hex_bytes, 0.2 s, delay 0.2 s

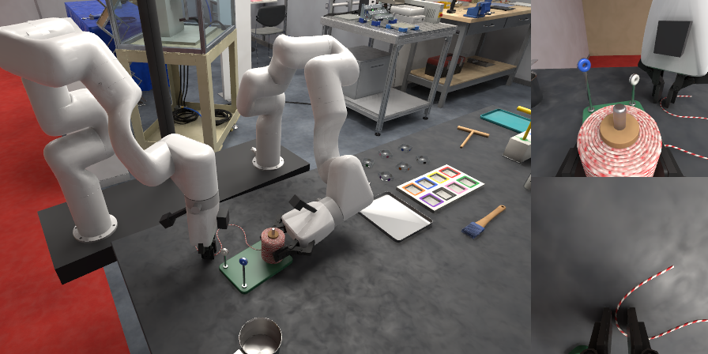R -136 638 621, 1 100 0, 11 0 99, 15. L 29 615 611, -85 25 -46, -47 0 88, 55. Camera 1484, 1 56 83, 100 -1 0

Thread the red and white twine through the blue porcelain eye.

800800807800800800E9480080080080080080071E
